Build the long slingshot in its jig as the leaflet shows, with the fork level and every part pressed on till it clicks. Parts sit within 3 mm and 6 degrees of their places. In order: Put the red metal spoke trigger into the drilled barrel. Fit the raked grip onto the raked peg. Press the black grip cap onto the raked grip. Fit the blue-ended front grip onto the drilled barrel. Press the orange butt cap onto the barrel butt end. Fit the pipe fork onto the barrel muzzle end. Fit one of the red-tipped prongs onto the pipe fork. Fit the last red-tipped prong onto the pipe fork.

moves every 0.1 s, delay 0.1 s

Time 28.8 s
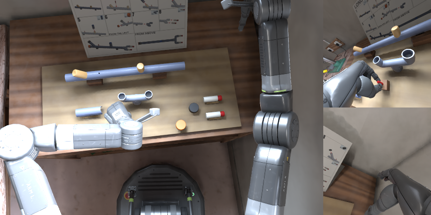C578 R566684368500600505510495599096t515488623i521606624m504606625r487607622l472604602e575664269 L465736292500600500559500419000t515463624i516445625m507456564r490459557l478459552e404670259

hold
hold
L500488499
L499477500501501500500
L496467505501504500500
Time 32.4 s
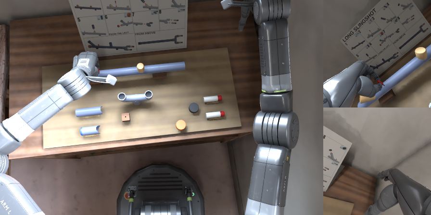C578 R565684368500600505510495599096t515488623i521606624m504606625r487607622l472604602e575664269 L441722332499600506502506400000t515462624i517445625m507455563r490457556l478458551e387663248

L500511499
L500512498
L501513498
L501510499
hold
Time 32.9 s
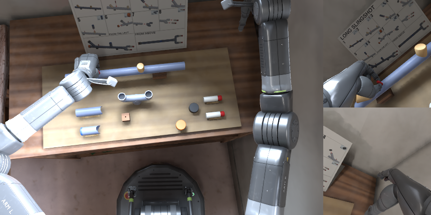C578 R565684368500600505510495599096t515488623i521606624m504606625r487607622l472604602e575664269 L441725332499600506502506400000t514462623i517446625m507455563r490457556l478458551e387665248

Lt504484495i502515494
L501505498
L501500498
L501495498
L501495498
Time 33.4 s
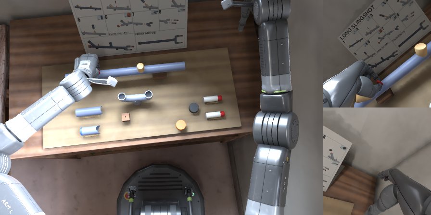C578 R565684368500600505510495599096t515488623i521606624m504606625r487607622l472604602e574664269 L441726332499600506502506400000t514462624i516446625m507455563r490457556l478458551e388665248

hold
L501496499
L501496499t505484494
hold
hold
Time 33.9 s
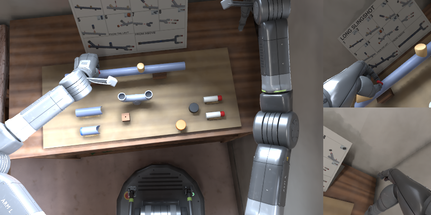C578 R565683368501600505510495599096t515488623i521606624m504606625r487607622l472604602e575664269 L441725332499600506502506400000t514462624i516445625m507455563r490457556l478458551e387665248

Lt503490496i502510496
Lt500498499i500502499
Lt500501500i500499500
Lt500501500i500498500
Lt501501500i500498500
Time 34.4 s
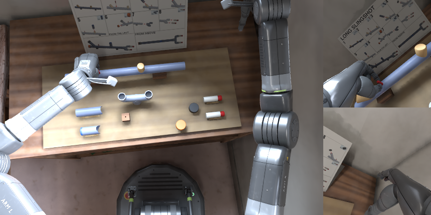C578 R565684368500600505510495599096t515488623i521606624m504606625r487607622l472604602e575664269 L441725332499600506502506400000t514464624i516444625m507455563r490457556l478458551e387665248

Lt501502500i500498500
Lt501507500i499493500m500500502r500501502l500501501
Lt500508500i499492500m500499504r500501504l501502505
Lt500506500i499493500m500501504l500501504
Lm500502507r500501506l501502504
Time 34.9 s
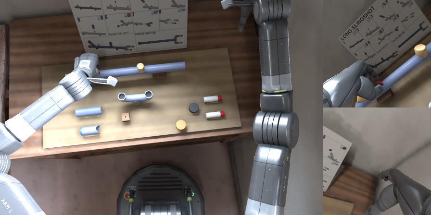C578 R565684368500600505510495599096t515488623i521606624m504606625r487607622l472604602e575664269 L441725332499600506502506400011t515471624i515436625m507454566r490458559l478460554e387665248

Lr500501505l500501504
Lm500499504r500501505l501501504
Lm500500502r500500502
Lm500500502r500500501
L500497499
L500489498m499500502
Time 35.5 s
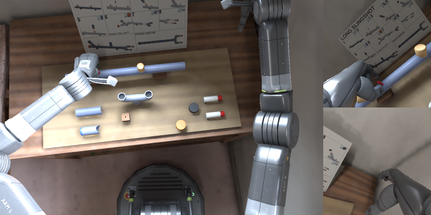C578 R565684368500600505510495599096t515488623i521606624m504606625r487607622l472604602e575664269 L441725332499600506502506400012t515473624i515434625m507456572r490459565l479461559e387665248

L500482498l500500501e500490500
L501479498
L501482498
hold
L500495499
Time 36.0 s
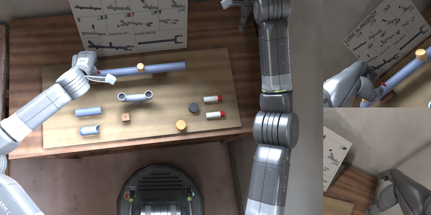C578 R565683368500600505510495599096t515488623i521606624m504606625r487607622l472604602e575664269 L441718332499600506502506400012t515473624i515434625m506457574r490459566l479461560e387661247

hold
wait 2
Lt500502501i500497501m500500502
Lt500512502i500485502m500501513
Lt500526502i503474502m499485536
Lt501530500i506468499m499452547
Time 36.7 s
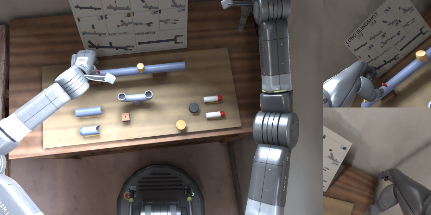C578 R565684368500600505510495599096t515488623i521606624m504606625r487607622l472604602e575664269 L441717332499600506502506400024t515480626i515424627m506458583r490459566l479461560e387661247

Lt501528496m500440534
Lt500516496i506487497m501459513
Lm501478501
hold
Lt500501500
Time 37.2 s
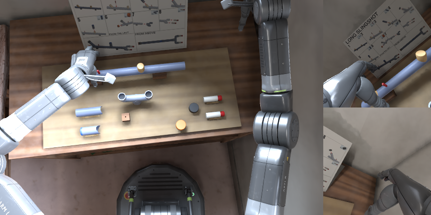C578 R565684368500600505510495599096t515488623i521606624m504606625r487607622l472604602e575664269 L441717332499600506502506400096t515512623i524394624m506397626r490459566l479461560e387661247

L499498495t500490502i500504501m501506500
L494498485499499498500t500484502i500510501m501511500
L488498473499498496500t500485501i500512501m500511500
L482499460499498494500t500490500i500511500m500511500
L479503452499497493500t500491500i500511500m500511500
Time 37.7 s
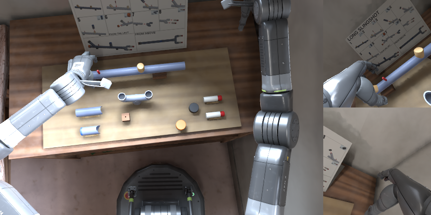C578 R566684368500600505510495599096t515488623i521606624m504606625r487607622l472604602e575664269 L439717327502600505503505400078t515498625i524404626m507404626r490459566l479461560e383661243

L478509448498497492500t500494500i500511500m500511500e470504456
L479517450498497492500t500495500i500504500m500505500
L481524455498497493500i500504500m500504500
L485527464498498494500t500496500i500501500l500500499
L491527475498498496500t500501500i500500499l500499500
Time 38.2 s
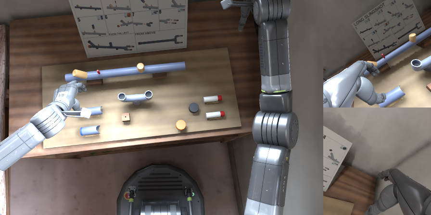C578 R565683368500600505510495599096t515488623i521606624m504606625r487607622l472604602e575664269 L428724303514599503509502400056t515489625i524417626m506417626r490459566l479461560e369664222

L496521486499499497500t500498500i500502500m500502500
L499512495t500500499i500501500m500500499
hold
Lt500501500m500499500
hold
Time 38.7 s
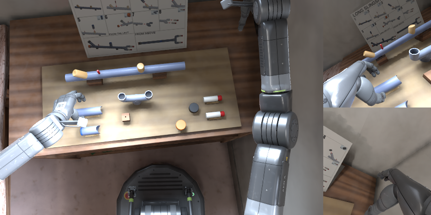C578 R565684368501600505510495599096t515488623i521606624m504606625r487607622l472604602e575664269 L426732298518598502510500401054t515488624i524419625m506418625r490459566l479460560e366667216

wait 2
L502507499
R501499499 L502515499500500501500
L502522499
L502522499
L502521499
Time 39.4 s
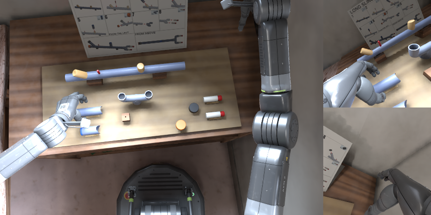C578 R565684368501600505510495599096t515488623i521606624m504606625r487607622l472604602e574664269 L426738298517599502510500401054t515488625i524419625m506418625r490459566l479460560e367669217

L502517499
L501510499
L501503499
hold
hold
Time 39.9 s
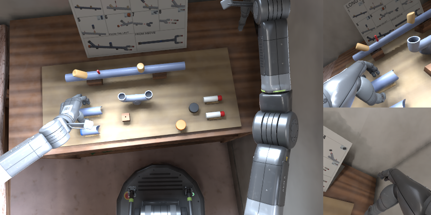C578 R565683368501600505510495599096t515488623i521606624m504606625r487607622l472604602e574664269 L427744298517599502510500401054t515488625i524419625m506418625r490459566l479460560e368671219

Lt500497500i500503500m500503500
L500499499t500492500i500508500m500509500
Lt500488500i500512500m500512500
Lt500489500i500512500m500512500
Lt500491500i500506500m500506500
Lt500497500i500504500m500504500
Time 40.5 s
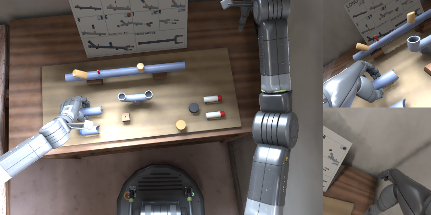C578 R565684368501600505510495599096t515488623i521606624m504606625r487607622l472604602e575664269 L427744298517599502510500401032t515477625i524430626m506430626r490459566l479460560e368671219

Lt500497499i500503499m500503499
L501497499t501488496i499507498m500507497r500500498l500500498
L500488500501501503500t502480494i499510497m499509496r500500497e500493501
L499477502501501506500t502482495i499508498l501500497
L497468506501501511500t502481495i499510498m500509497r500500497
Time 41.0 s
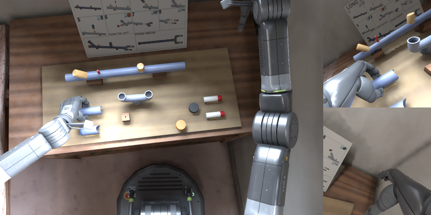C578 R565684368501600505510495599096t515488623i521606624m504606625r487607622l472604602e574664269 L426743298516599502510500401026t515475624i524433625m506433625r490459564l478460558e368671219

L495467510501502515500m500509497r500500497l501499498
L492467514502502518500l500500498
L490469515502502519500t502482495i498509497r500500497l500500498
L489470515502502520500t501483496i499508498m500508498l500500498
L490470515502502520500t501484496m500507498r500499497l500499498
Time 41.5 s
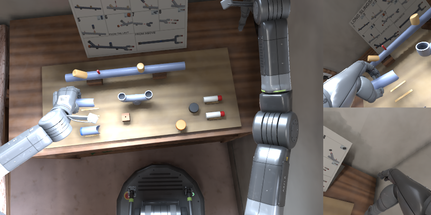C578 R565684368501600505510495599096t515488623i521606624m504606625r487607622l472604602e574664269 L421727304489599505506506400026t515475624i524434625m506434625r490460559l479460555e370665224

L490470515502502519500t501485496i499507498l500499498e511486519
L490471515501502519500t501486497l500499498
L489471516501502519500t501487497m499506498r499499499l500499498
L489472515502502520500i499506498r499499499
L489471516502501520500
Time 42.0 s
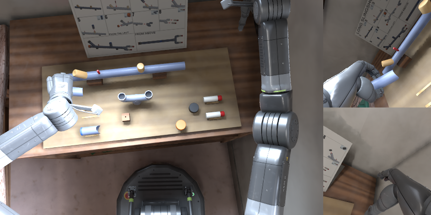C578 R565684368501600505510495599096t515488623i521606624m504606625r487607622l472604602e575664269 L415713312459591508500509400026t515475624i523434625m506434625r490458557l478458551e374659232

L490474517502501519500r500499499
L493483524502502518500t502486497
L496494530502502517500e520493524
L500504530501501513500t502485496i499507498m500507497e521499525
L502507525501501508500e518501520
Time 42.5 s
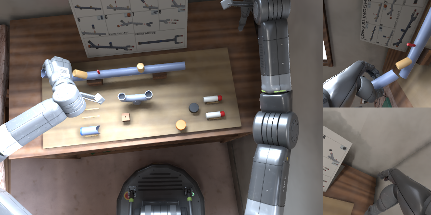C578 R565683368501600505510495599096t515488623i521606624m504606625r487607622l472604602e575664269 L410705324434574513494512401026t515475624i523433625m506434625r490457556l478458551e381656241

L502507513t501486496
Lt501485496i499508498
Lt501484496
Lt501482496i499509498m500508498
hold
